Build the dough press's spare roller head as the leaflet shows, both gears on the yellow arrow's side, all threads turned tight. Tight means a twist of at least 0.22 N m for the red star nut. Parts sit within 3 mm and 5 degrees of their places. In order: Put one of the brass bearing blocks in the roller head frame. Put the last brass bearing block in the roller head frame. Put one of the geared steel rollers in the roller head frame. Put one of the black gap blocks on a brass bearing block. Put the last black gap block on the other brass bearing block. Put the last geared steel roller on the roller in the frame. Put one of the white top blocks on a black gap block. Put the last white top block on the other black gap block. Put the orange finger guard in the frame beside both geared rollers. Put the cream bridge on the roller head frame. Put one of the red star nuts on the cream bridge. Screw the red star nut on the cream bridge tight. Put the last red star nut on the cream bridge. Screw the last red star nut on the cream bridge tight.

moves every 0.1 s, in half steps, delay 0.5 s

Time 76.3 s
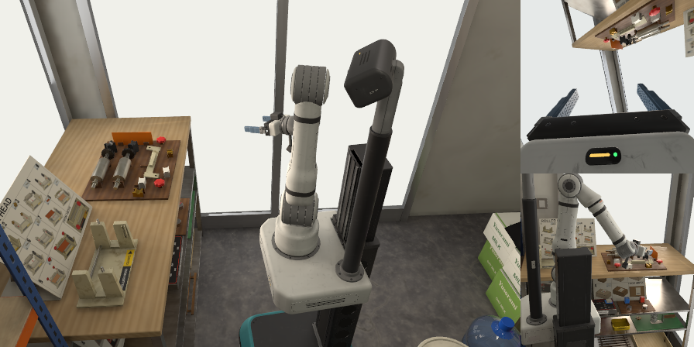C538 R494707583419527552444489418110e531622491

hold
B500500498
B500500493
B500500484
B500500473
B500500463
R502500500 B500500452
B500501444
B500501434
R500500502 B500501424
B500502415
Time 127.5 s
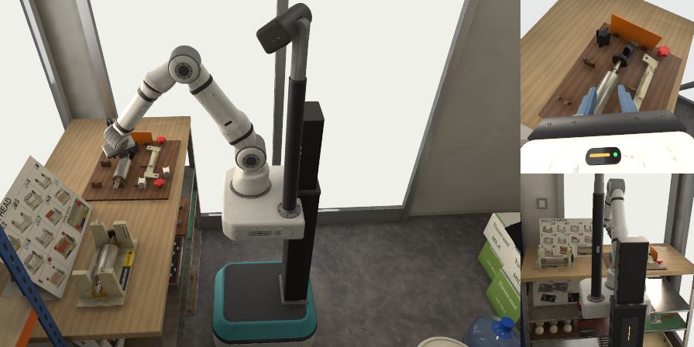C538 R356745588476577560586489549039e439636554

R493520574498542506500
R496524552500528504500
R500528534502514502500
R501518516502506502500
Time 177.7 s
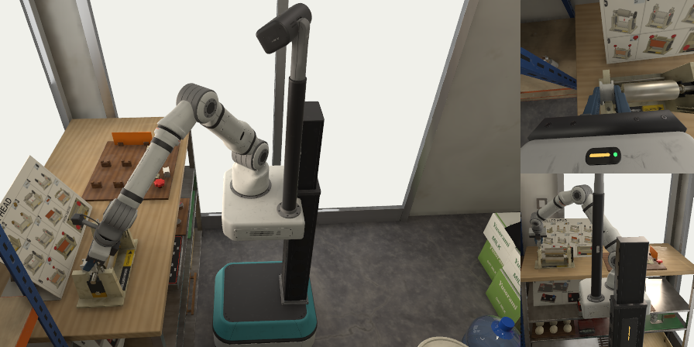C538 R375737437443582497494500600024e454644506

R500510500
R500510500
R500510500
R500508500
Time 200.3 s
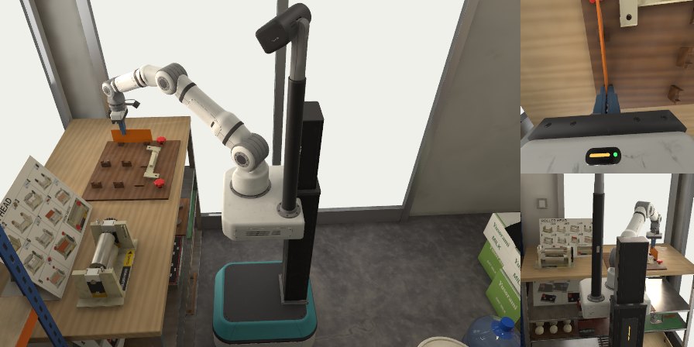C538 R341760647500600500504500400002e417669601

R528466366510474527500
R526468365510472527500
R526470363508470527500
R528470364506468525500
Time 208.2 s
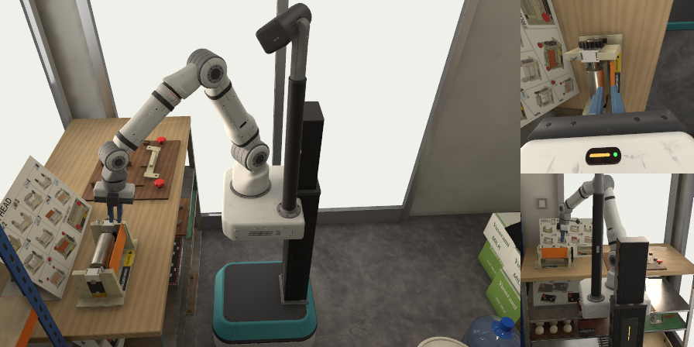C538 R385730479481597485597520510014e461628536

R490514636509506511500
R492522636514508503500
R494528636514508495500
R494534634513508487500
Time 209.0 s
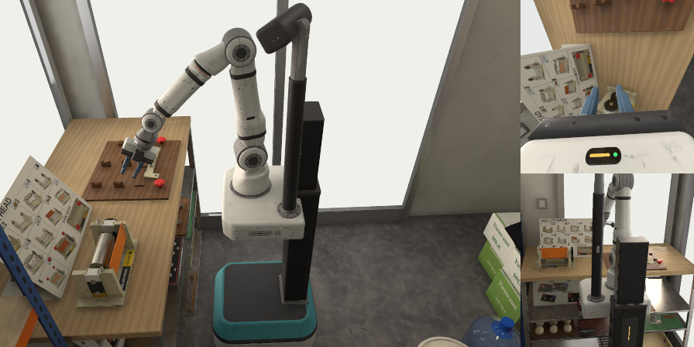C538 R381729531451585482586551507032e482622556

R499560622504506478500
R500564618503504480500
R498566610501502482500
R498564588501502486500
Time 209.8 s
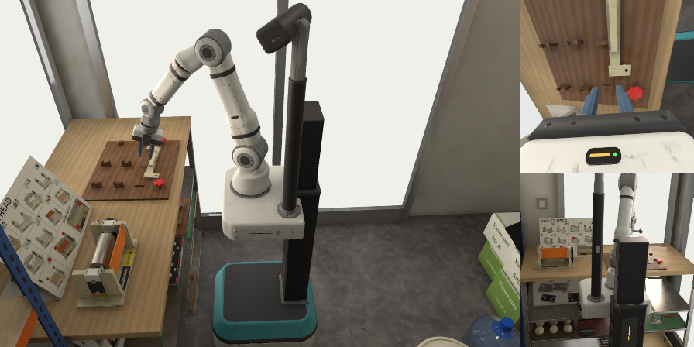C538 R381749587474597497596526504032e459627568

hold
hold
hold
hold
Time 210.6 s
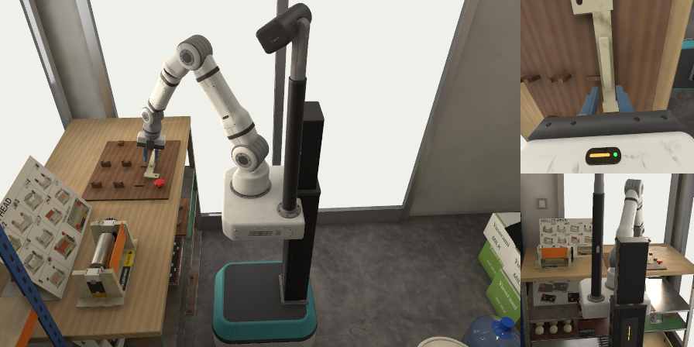C538 R380766601481598497598519503032e444636579

R500502502
R500506502
R498510502
R498512500
R500512500
R500512500
R500512500
R498510500
R498510500
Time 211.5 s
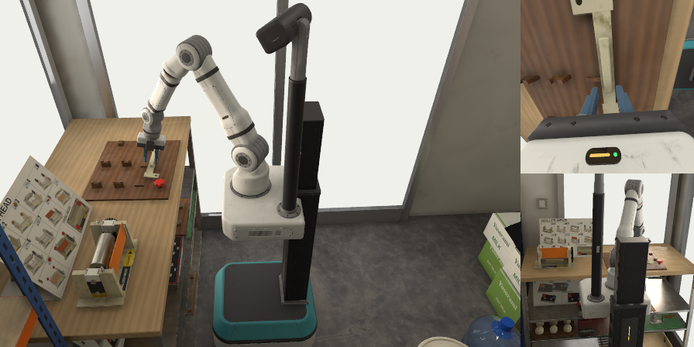C538 R380767602481598497598519503032e443636579

R500510500
R500510500
hold
hold
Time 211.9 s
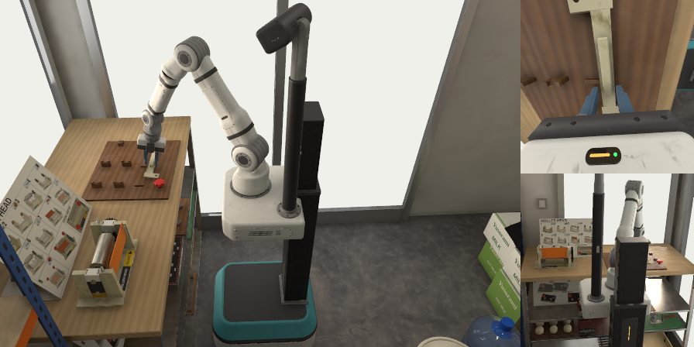C538 R380770602481598497598519503032e441637580

R500498500500500500468
hold
hold
hold
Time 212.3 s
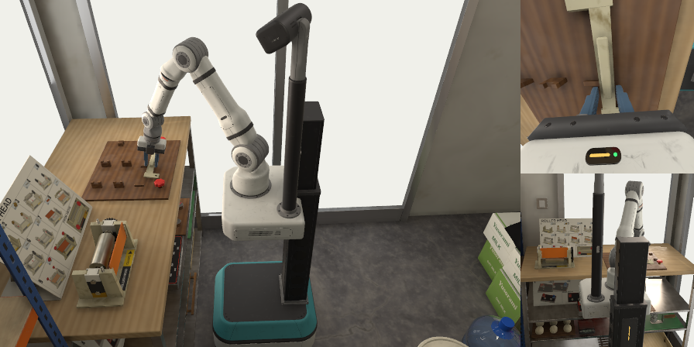C538 R380772602481598497598519503032e439638581

hold
hold
hold
hold
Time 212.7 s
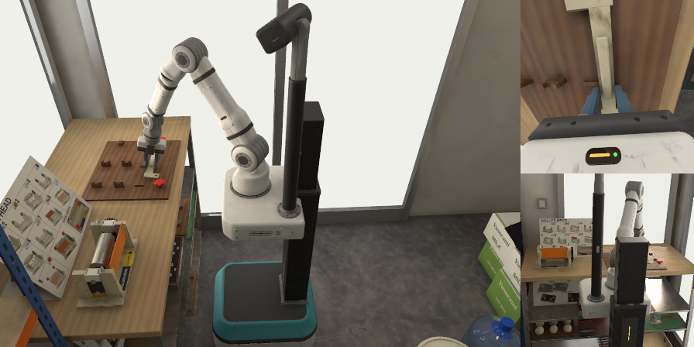C538 R380772602481598497598519503025e439639581

R500472500
R500444494
R498424472502498504500
R496422442503498508500
R494428409501496512500
R492436387501496516500
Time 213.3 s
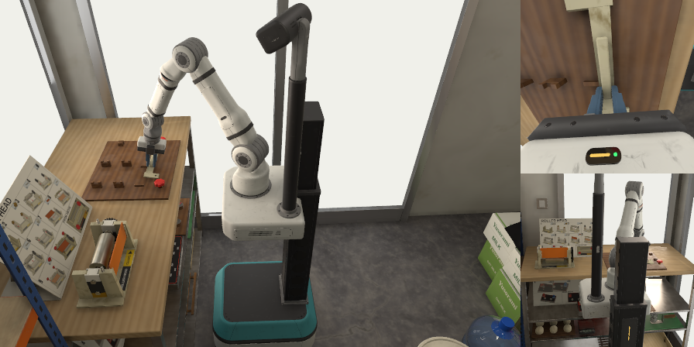C538 R380772602481598497598519503016e439639581

R491442377499496518500
R491444373497494520500
R491446373494494524500
R489448373494494524500
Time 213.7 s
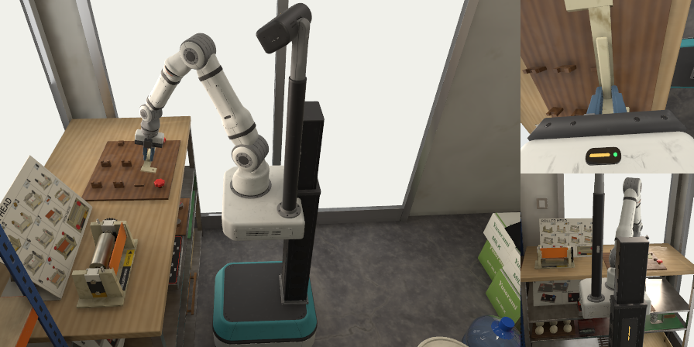C538 R379759596479598497598521504016e448632574

R489452369490492521500
R491456367489492517500
R491458367489492513500
R494460365489492509500
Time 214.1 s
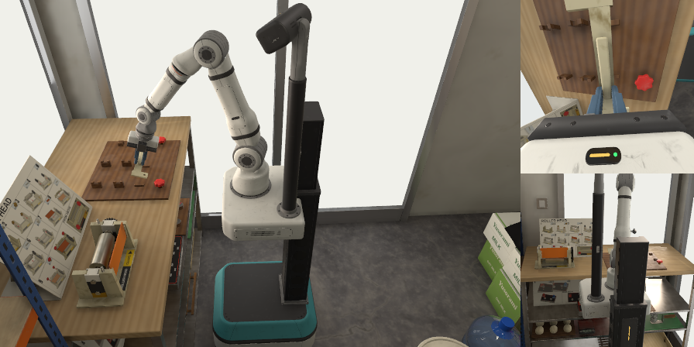C538 R377747571467594496594533507016e461626562

R494464363488494501500
R496470363490494493500
R496474363495494488500
R498478363497496482500
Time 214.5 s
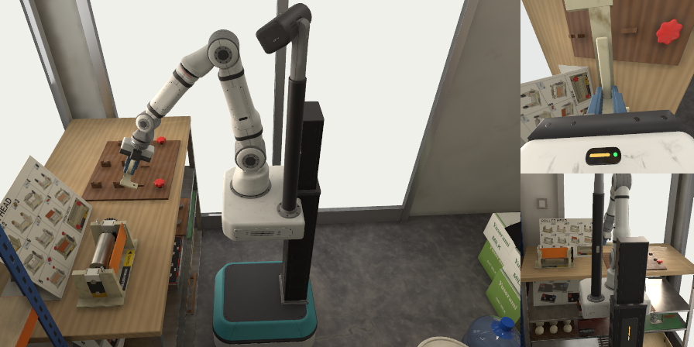C538 R375737544454588488588547509016e471624556

R500482366502498474500
R501486368508500471500
R502490366512502469500
R502494366514504469500
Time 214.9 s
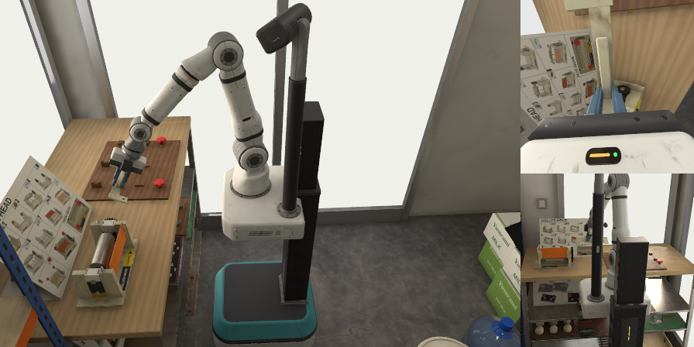C538 R374731515454587480587548509016e471624551

R499498368516506469500
R499502372518506471500
R500508386518506477500
R502516410513504483500
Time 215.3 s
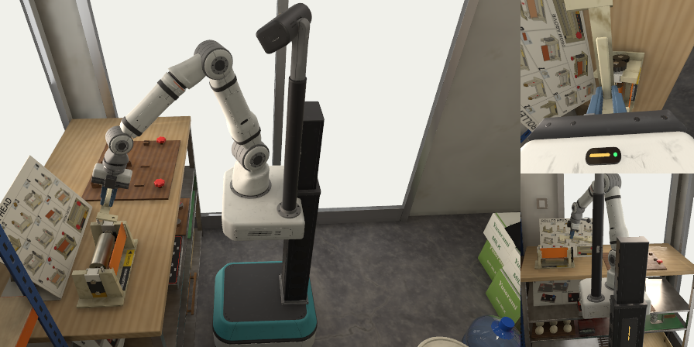C538 R374727488470593480594532510016e461627540

R502530448507504490500
R501538482502502496500
R500526500
hold
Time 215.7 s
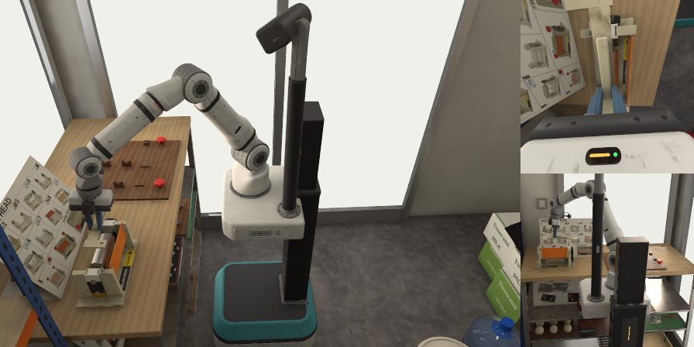C538 R374727460492599493599509508016e447639521

hold
hold
R500498500502500500500
hold
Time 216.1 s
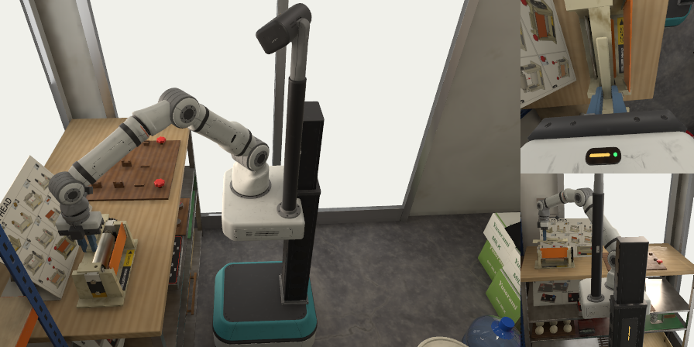C538 R374733447500600499600500506016e440650509

hold
R502496502
hold
hold
hold
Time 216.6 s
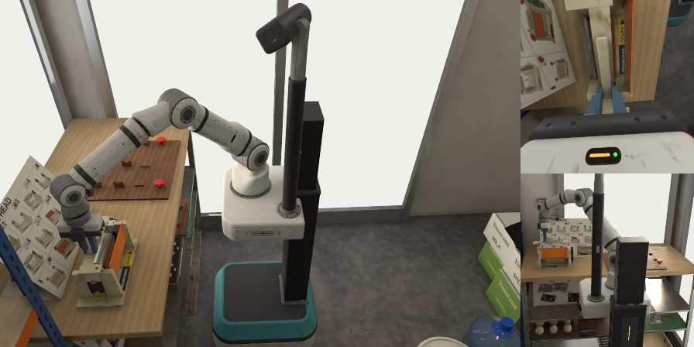C538 R374734448500600499600500506016e439650509

R502496502
R502498506
R501498510
R501500512
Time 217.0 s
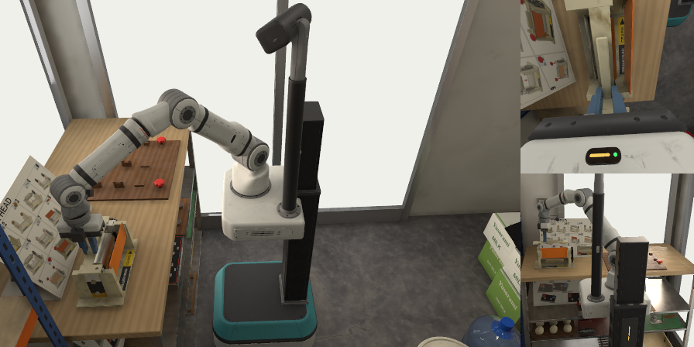C538 R374734448500600499600500506016e439650509

R501498512
R501498512
R501498512
R501498512
R501498512
R501500512
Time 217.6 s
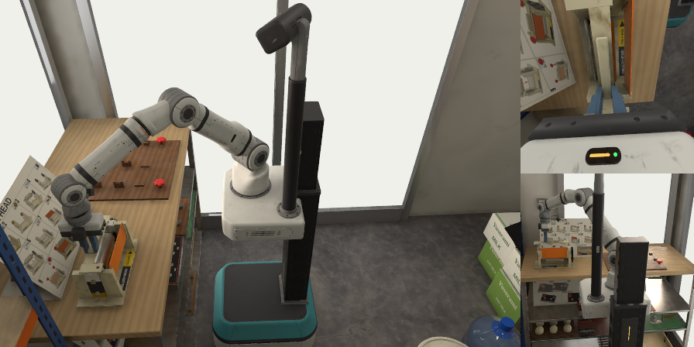C538 R375735449500600499600500506016e440649510

R501502510
R502504506502498502500
R500506504
R502506502
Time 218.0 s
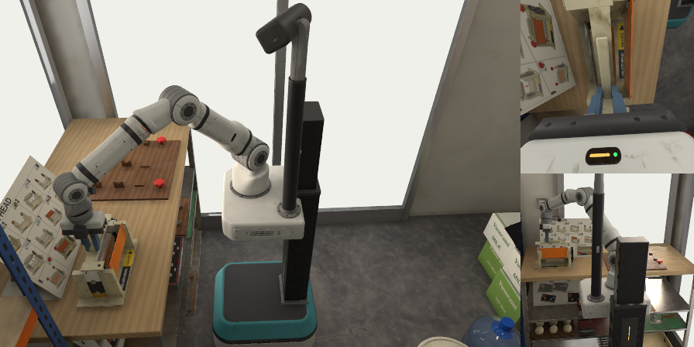C538 R375735451500600499600500506016e440648511

R502508500
R502508500
R500508500
R500508502
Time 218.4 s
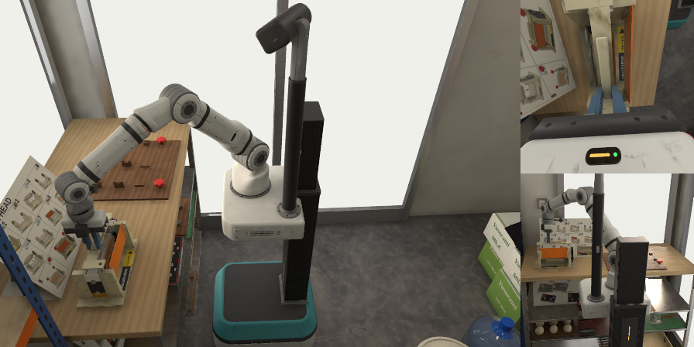C538 R375736453500600499600500506016e440647512

R500508502
R502506500
R502506500
R502506500
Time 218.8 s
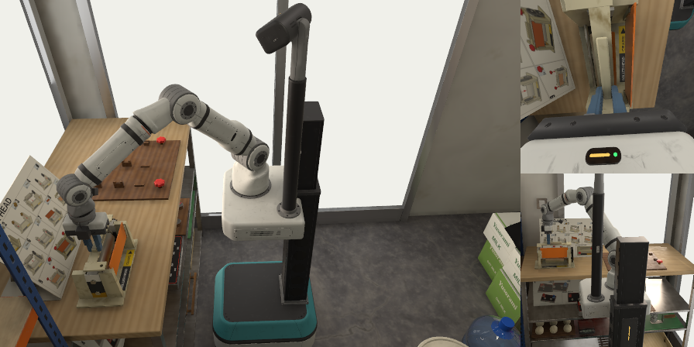C538 R375738453499600499600501507016e440648512

R500508502
R500506502
R500504502
R502504500
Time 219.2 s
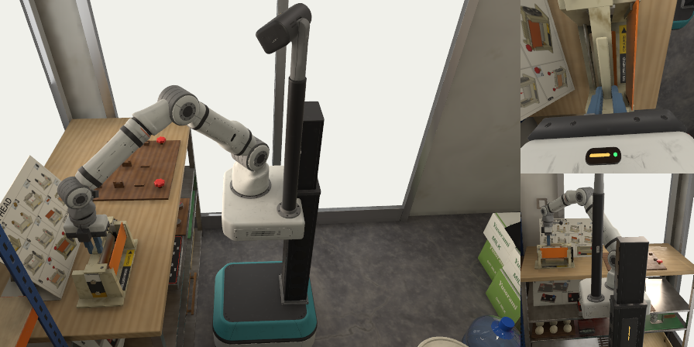C538 R375741453499600499600501507016e439649511

R502504500500500498500
hold
hold
R500498500502500500500
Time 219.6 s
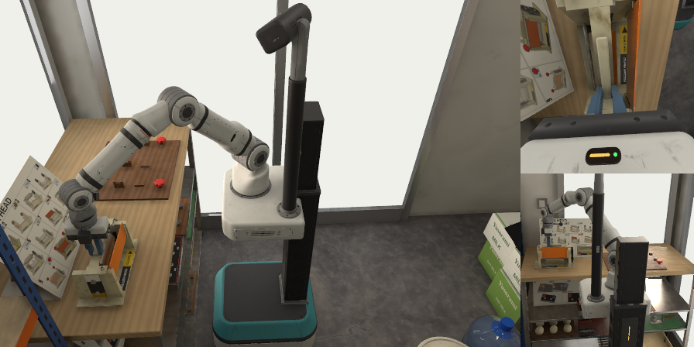C538 R375743453499600500600501507016e439649511

hold
hold
hold
R500496500
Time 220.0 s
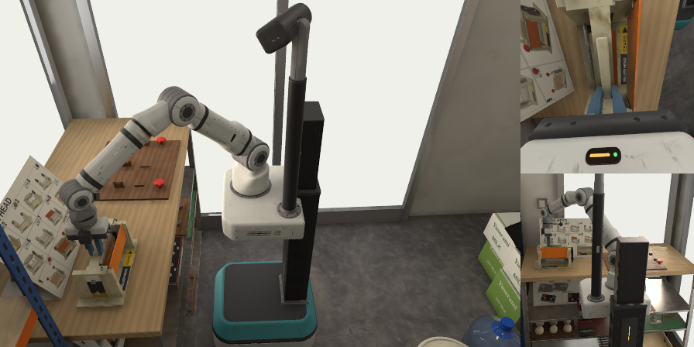C538 R374743453499600500600501507016e439649511

hold
hold
hold
R500500500500500500512
hold
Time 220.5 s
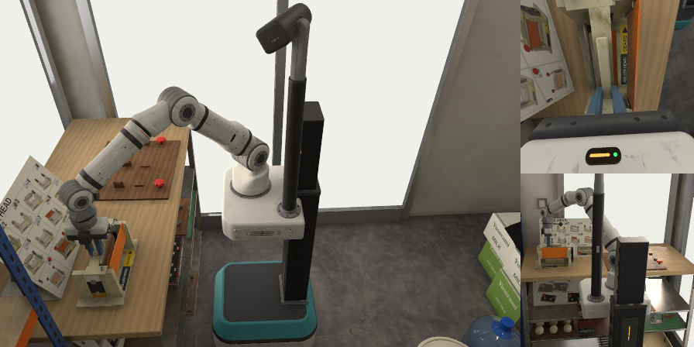C538 R374743453499600500600501507016e439649511

hold
hold
hold
hold
R501478508498498500500
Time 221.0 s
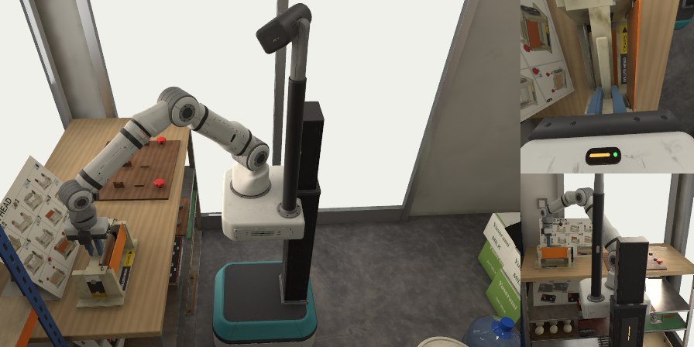C538 R374743453499600500600501506017e439649511

R503458520496496502500
R502452560493486508500
R501464598493478516503
R499470626492472522500
R498472634492470524510
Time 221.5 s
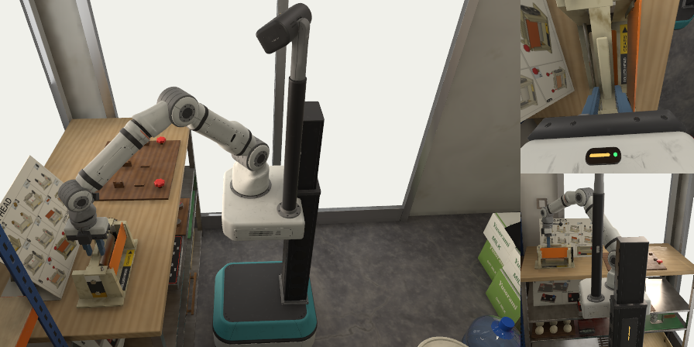C538 R374743453499600500600501506028e439649511

R498476636496472526500
R498480638498474528513
R498484638502474532500
R496486640506476532511
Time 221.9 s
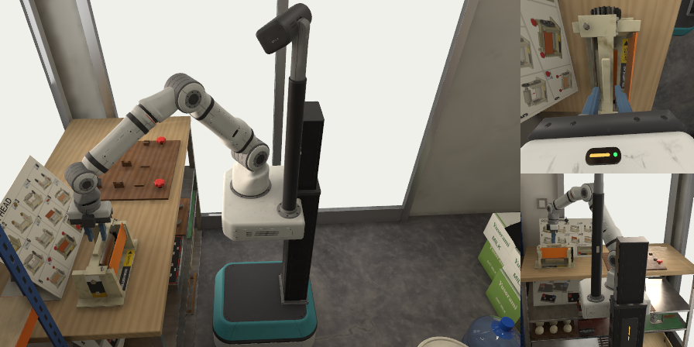C538 R374735464493600496599507516028e445640521

R496490640510480531500
R498496640512482527500
R500500642516484523500
R500504644521486520500
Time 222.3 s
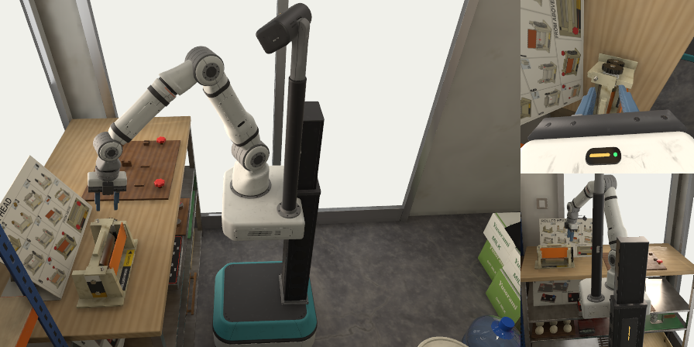C538 R374730493477597488590526535047e459628540

R500508644525486514500
R500512644526488508500
R502518646526488500500
R504524647527490492500
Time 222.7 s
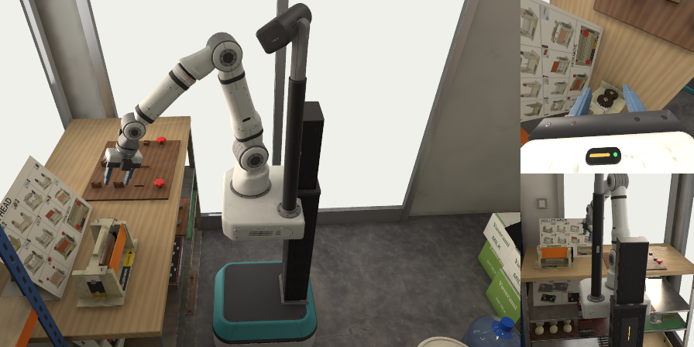C538 R374728522458590488576542550058e472623552

R504528645525488486500
R506530643522488479500
R508534643516486475500
R508538641512484471500
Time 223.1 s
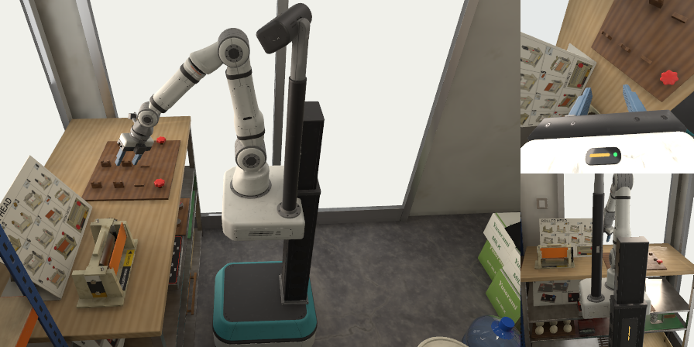C538 R374729552449586497565541564058e478622557

R508542637508482469500
R508544635506482468500
R510548635502480470500
R509552633500478472500
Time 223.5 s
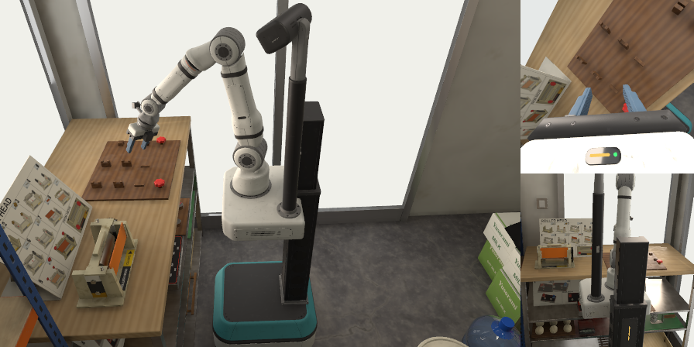C538 R376735582456590507561524576058e471623562

R507556631498476474500
R507558627494476475500
R508558615493476479500
R505556595495480484500
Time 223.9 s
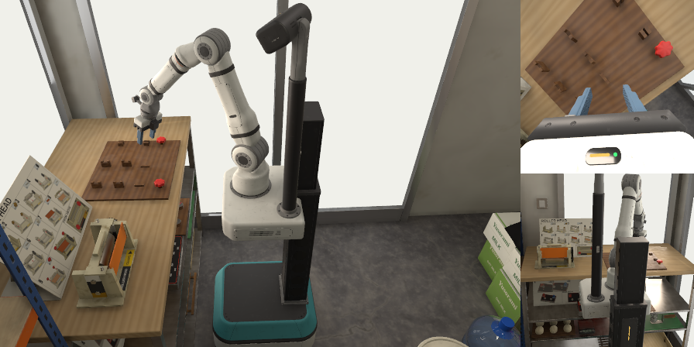C538 R378743610475596508554507584058e458628573

R504554556497488490500
R500550522
R500532504
R498512500
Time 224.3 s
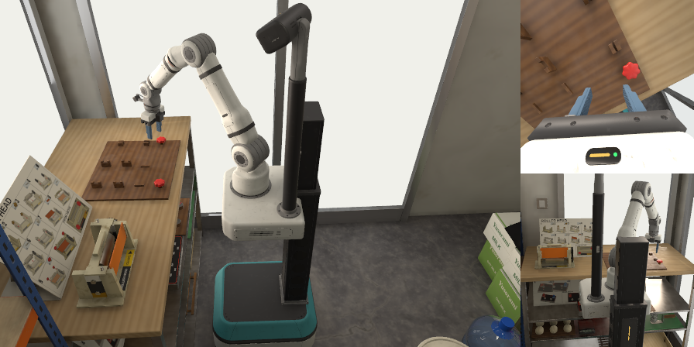C538 R380754637492600503539500592058e444639591

hold
R500500500
hold
hold
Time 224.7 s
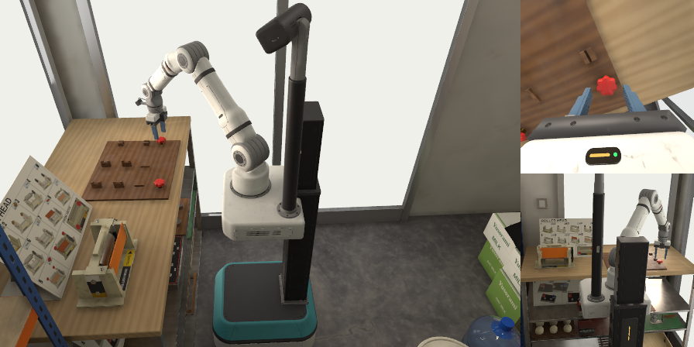C538 R381765651500600499530501595058e437650603

hold
R500502498
R502504498
R502508496
R502510498
R500512498
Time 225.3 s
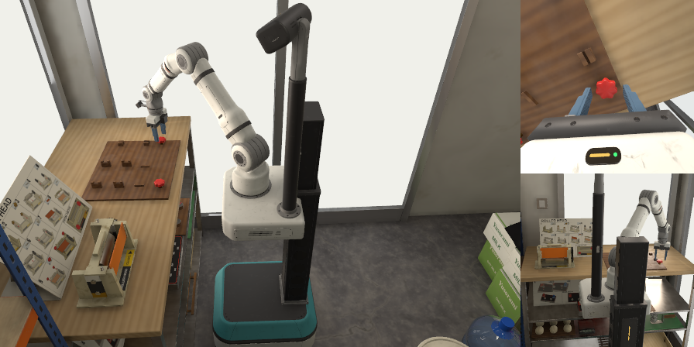C538 R381767651500600500530500595058e436651603

R500510500
R502510500
R502510500
R500512500
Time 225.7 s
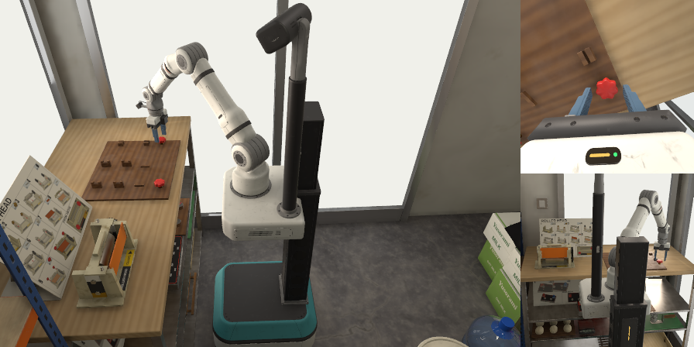C538 R382768650500600500530500595058e436651603

R500512500
R500508500
hold
hold
